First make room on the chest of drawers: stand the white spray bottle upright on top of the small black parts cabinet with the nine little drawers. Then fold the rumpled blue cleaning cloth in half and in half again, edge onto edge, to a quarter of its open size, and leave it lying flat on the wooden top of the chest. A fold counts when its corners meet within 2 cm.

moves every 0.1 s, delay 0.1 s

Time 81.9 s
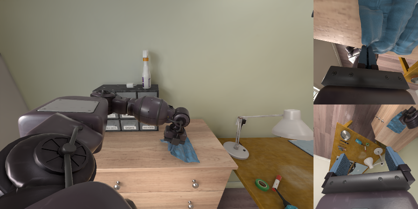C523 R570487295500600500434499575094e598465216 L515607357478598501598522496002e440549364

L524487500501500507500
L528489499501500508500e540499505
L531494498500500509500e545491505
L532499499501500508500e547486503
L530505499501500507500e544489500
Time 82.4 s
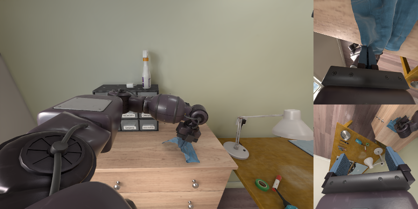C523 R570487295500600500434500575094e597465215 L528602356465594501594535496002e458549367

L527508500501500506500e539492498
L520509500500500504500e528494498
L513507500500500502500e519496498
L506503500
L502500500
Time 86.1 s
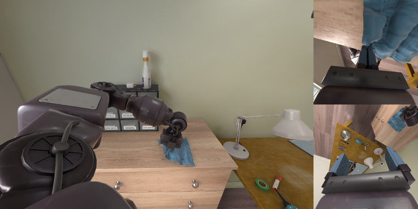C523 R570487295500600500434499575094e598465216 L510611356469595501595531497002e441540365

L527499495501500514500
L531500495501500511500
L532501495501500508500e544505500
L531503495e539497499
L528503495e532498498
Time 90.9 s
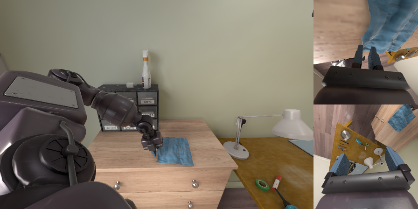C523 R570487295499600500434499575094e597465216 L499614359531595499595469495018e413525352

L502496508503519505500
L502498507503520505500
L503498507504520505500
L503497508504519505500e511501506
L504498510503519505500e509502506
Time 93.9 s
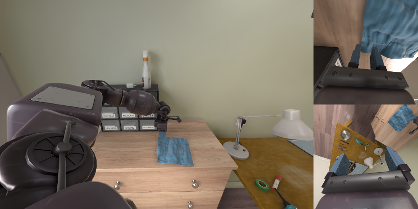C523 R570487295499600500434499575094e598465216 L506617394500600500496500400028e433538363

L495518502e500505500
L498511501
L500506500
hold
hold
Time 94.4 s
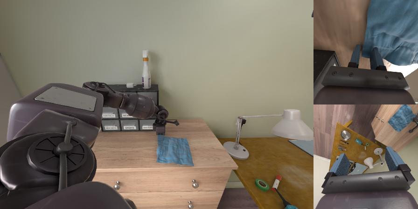C523 R570487295499600500434499575094e598465216 L504623395500600500497500400028e433540363

hold
L500501500
L500504500
L500506500
L500506500
L500500500
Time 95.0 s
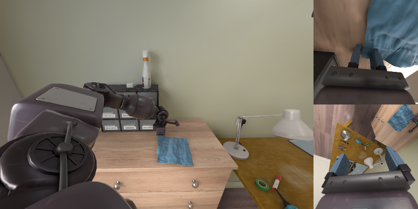C523 R570487295499600500434499575094e598465216 L504625395500600500497500400028e434540363

hold
hold
hold
hold
hold
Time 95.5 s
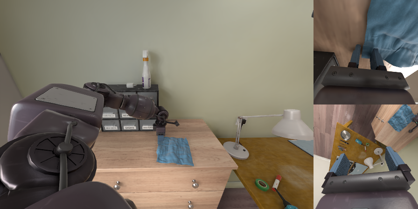C523 R570487295499600500434499575094e598465216 L504624395500600500497500400028e434540363

L500501500
L499502500500499500472
hold
hold
L500502500
hold
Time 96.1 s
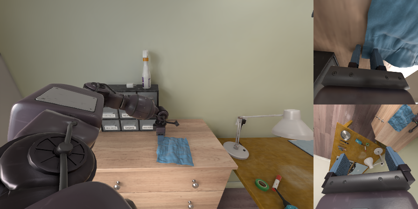C523 R570487295499600500434499575094e597465216 L504625395500600500498500400020e434540363

hold
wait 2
L500501500
L500497498
L499490495
L499478490
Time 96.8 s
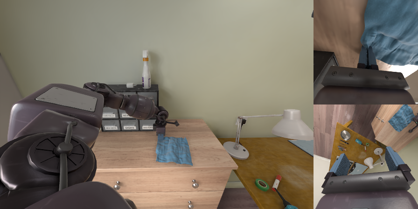C523 R570487295499600500434499575094e598465216 L504624395500600500498500400002e434540363

L499469483501500500500
L499466475506500500500
L499469467512500500500
L499475460516500499500
L498483456518500499500
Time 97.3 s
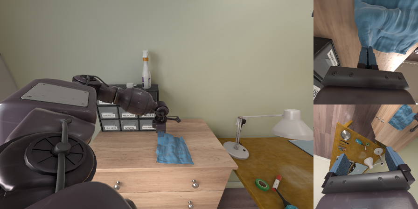C523 R570487295499600500434499575094e598465216 L504610385500600509498509400002e427531360

L498496457518500499500
L499506460517500499500
L500510470513500499500
L500507481509500499500
L500503491
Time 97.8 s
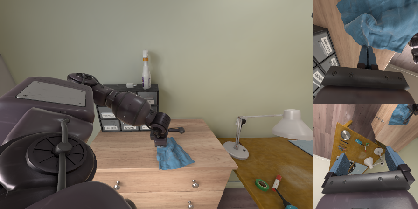C523 R570487295499600500434499575094e597465216 L503608364501593537498538407002e425531359

hold
L500500500
hold
hold
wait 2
L498500503498499500500
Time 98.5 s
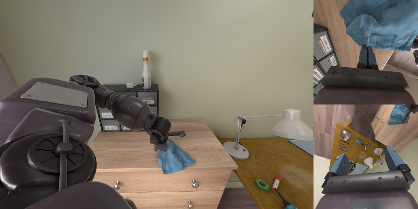C523 R570487295499600500434499575094e598465216 L503609362502591541498541409002e425532360

L495500506496497500500
L490501511492495500500
L487501515488493500500
L485502518485491499500
L485503518484490498500
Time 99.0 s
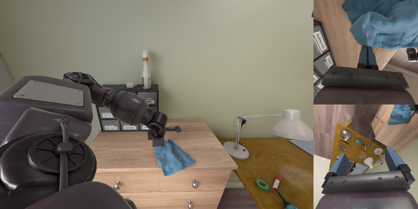C523 R570487295499600500434499575094e598465216 L499609367499596528506528404002e422529358

L484508518483490498500
L484511518484490498500
L485515517485490497500
L487517515486490497500
L488519514486491497500
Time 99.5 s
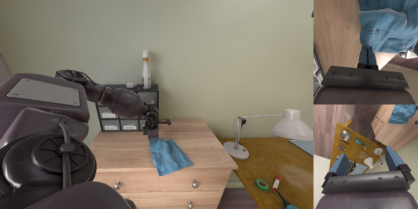C523 R570487295499600500434499575094e598465216 L491614376502600501524500403002e418527355

L489517513487492497500
L491513509491494498500
R500501500500500500460 L494508506494496499516
R499505502500502500460
R499513506500506501460
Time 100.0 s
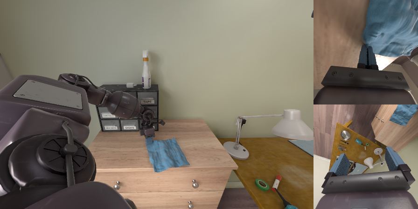C523 R570487295499600500434499575094e598465216 L486621381506598484534483408002e418531356

R497525512500511502500 L500496500
R495535517500514502500 L500491502
R494541520500517502460e502509513 L501482503e499489497
R494540520501517502460 L502478503
R496526513501512502473e506512511 L502483502
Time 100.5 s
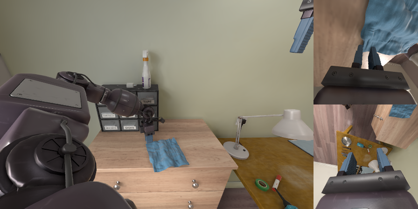C523 R568502302497600501453498588054e599469220 L487616382506598484534483408018e417529355

R499511505e511516509
Re513518507
Re513520508
Re511519509 L500500500500499500510
R498512506500505501500 L505497501501496501500
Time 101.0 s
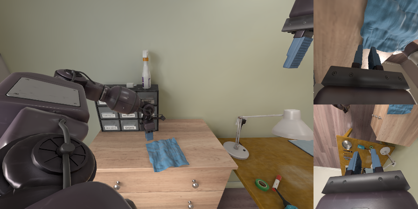C523 R567507305495600502459497591028e603476225 L487613382506598484534483408018e417527355

R496530514500513502500 L511492501502491501500
R494543520500518502500 L514491501502487502500
R494546522500519502500e504522518 L514493501502483503500
R493544522501519503500e504524519 L515494500503481503500
R494545522501519503500 L516495500504481503500
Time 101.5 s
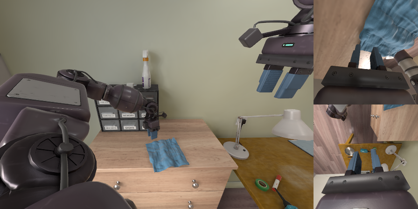C523 R565524313493600503483496598028e606485232 L493610382506599488554487417028e419527356

R494544522501519503500 L518495500503481503500
R494545522501519503500 L519495500503481503500
R494545522501519503500 L519497501503481503500
R494545521501519503500 L518497501503481503500
R494544521501519502500 L516499501503480503500
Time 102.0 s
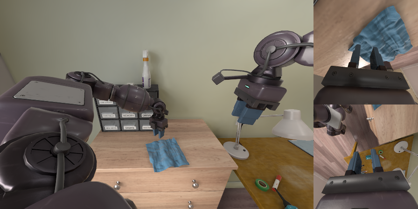C523 R561547324489599507517495598028e606496241 L502608383503600495579495439028e424529359

R493544522501519502500 L515499502504480503500
R492544522501519503500e490518519 L515501502503481502500
R492544521500519503500 L514502502501481501500
R492543521500518502500 L513503503500480500500e514504505
R490542520501516502500 L512502504500480500500
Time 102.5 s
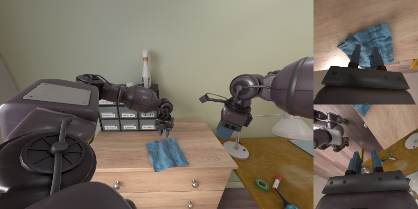C523 R557570335488599511549496587028e601506251 L509608383500600500595500469028e431532362

R489542519501514502500 L511504503500480500500
R489540518501513502500 L510505504500481500500
R487540518501513502500 L510506504500481500500
R486540518501513502500 L509507505500480500500
R486540518501512502500 L509507505500480500500
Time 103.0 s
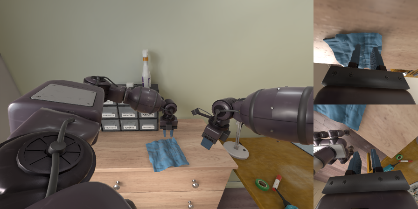C523 R551590344487598516570498572028e594518261 L515610386500600500600500504028e437534364

R486539518500512502500 L509507505500481500500
R487539517500512501500 L509506505500481500500
R487537516501512501500 L509506504500482500500
R490529513501509501500 L507505504500485500500
R493519509501506501500 L505504502500490500500
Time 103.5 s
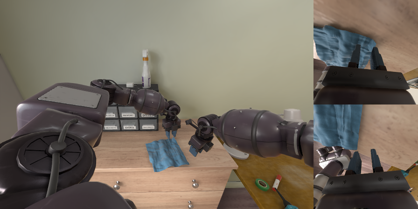C523 R544610353488598519583500556028e583533269 L519613388500600499593500537028e441538365

R497509505500503500500 L502502502500495500500
R498504501500501500500
hold
hold
hold
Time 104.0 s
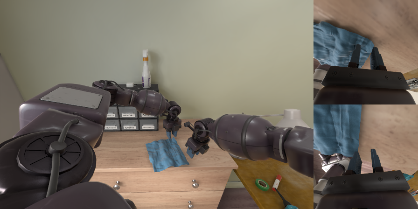C523 R543614354488597519585500552028e579537270 L520614389500600499590500543028e443539365

hold
Re502506498
Re504511497
R500500500500501500500e504513497 L501500500
R498501500500503500500e502510499 L502502500500502500500
R494502500499507499500e497505501 L504502501500504500500
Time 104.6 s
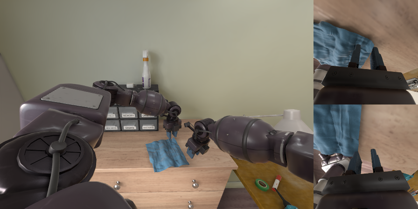C523 R543615355488597519585500552028e580541270 L520615389500600499590500543028e443539365

R489504498498511499500 L507504501501507500500
R485505497498514499500 L509506501501509500500
R485507497497517499500 L509508501501511500500
R487509497497515498500 L508510501500509500500
R491512498498509499500 L505515500500505500500
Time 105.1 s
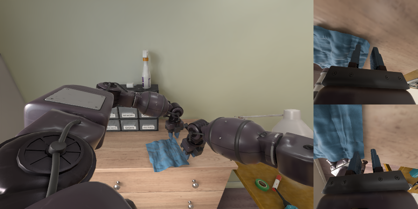C523 R538617354493598518594500534028e576542271 L524617389500600500595500531028e447541366

R495513499498503499500 L503516500
R498512500 L502513500
R500506500e499509499 L501507501
R500503500 L499503500
hold
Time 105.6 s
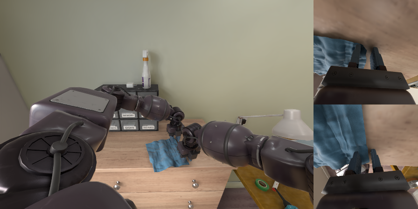C523 R535622353496599515596500526028e572546272 L525623389500600500596500527028e449545366

R500500500
hold
hold
R500501500 L500501500
R500502501 L500503500
R500503501 L500504500
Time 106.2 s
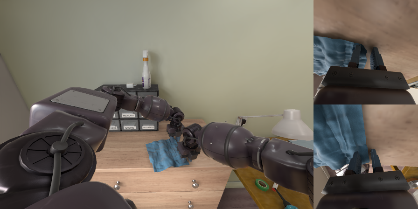C523 R535622353496599515596500526028e573547272 L525624389500600500596500527028e449545366

R500503500 L500503500
R499503500 L500503500
R499503500 L500503500
R500503501
R501503501
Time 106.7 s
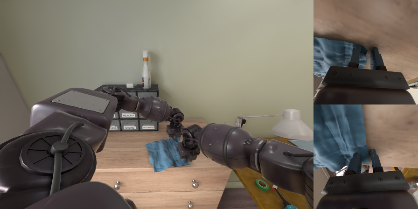C523 R535624353496599515596500526028e572548273 L525625390500600500596500527028e450546366

R500503501
R500502500500500500472 L500503500500501499472
hold
L500503500500500500500
hold
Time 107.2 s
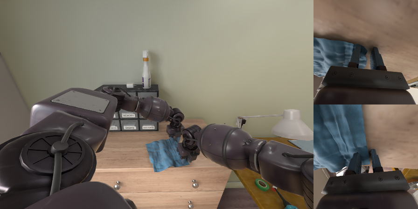C523 R535624354496599515596500526028e572548273 L525625390500600500596500526026e449546366

hold
hold
R501503501
hold
hold
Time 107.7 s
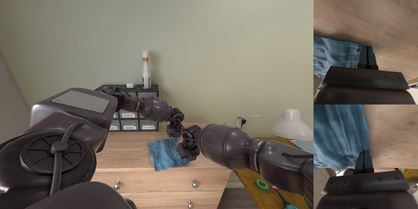C523 R535624354496599515596500526002e572548273 L525625390500600501596500527002e450546366

hold
R501498501501500500500 L501498501
R502492501502501501500 L502492501500501500500
R504483501504502501500 L505482502500502500500
R505476501505502501500 L507474502499502500500
R507471502506502501500 L510470503499502500500
R509470503506503502500 L512470504500503500500
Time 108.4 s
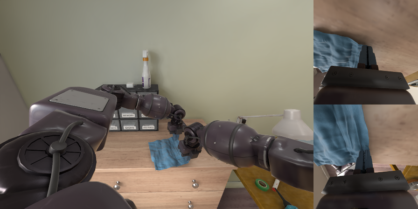C523 R536618354495598520597500525002e576543271 L527618390500600500597500525002e450543366

R513467504506504502500 L517468505500505500500
R515465503505505501500 L521464504500506500500
R516463504505506501500 L524463504500506500500
R517464504505506501500 L525464505501506500500
R517466504505506501500 L524466505500506500500
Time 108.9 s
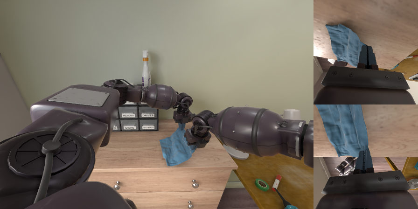C523 R542601356495595530599500517002e584532268 L536601392500600499599500517002e456538367

R516467503504506501500 L523467504500506500500
R514468503502505500500 L521468504500505500500
R514470504501505500500 L520470504501505500500
R513473504501505500500 L519472504500504500500
R512475503501504500500 L518475503500504500500
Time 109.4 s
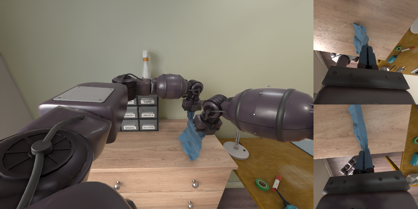C523 R550584357497593536600500507002e589522264 L548584395500600500600500507002e466533367

R509481502501503500500 L513480502500503500500
R506487501500502500500 L508488501
R502495501 L503495501500501500500
L501499501
hold
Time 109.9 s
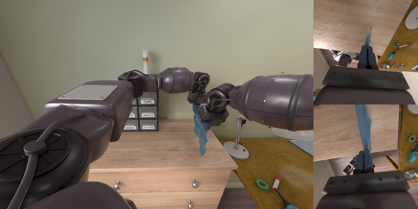C523 R555576358499593537600500503002e590518263 L553576396500600499600500503002e473530366

R500500500
hold
hold
hold
hold
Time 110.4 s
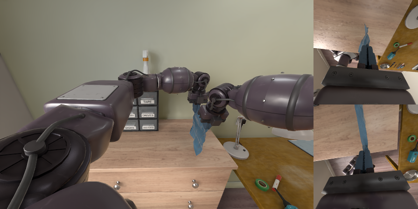C523 R554576359499593537600500503002e590518263 L553576396500600499600500502002e473530366

hold
hold
hold
hold
hold
